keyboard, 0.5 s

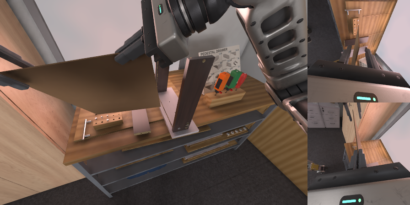R -63 86 239, -81 55 22, -9 -49 87, 3. L -302 132 245, 15 85 50, -8 -50 86, 43. Base. Camera 541, 0 66 75, 100 0 0

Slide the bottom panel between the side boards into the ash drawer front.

R> x3 L> a1 r7 s4 z12
